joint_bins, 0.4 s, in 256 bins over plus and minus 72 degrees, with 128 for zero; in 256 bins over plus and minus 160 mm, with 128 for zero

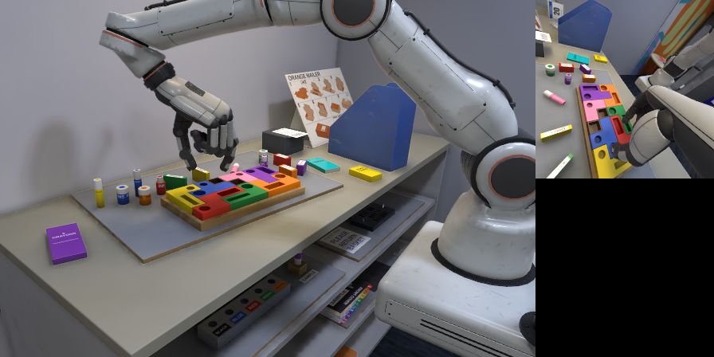R joints -21 42 62 -70 145 111, 599 136 864, 4 -8 -100, -84 -54 1, 30, tips 21 31 177, 22 102 178, 8 61 105, -14 57 94, -31 55 85. Torso joints 359. Base. Camera 13 748 1158, 53 -76 -36, -81 -58 3

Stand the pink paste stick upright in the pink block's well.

125 121 140 130 103 125 40 128 136 127 129 121 127 128 128 126 129 128 126 128 128 126 128 128 128 128
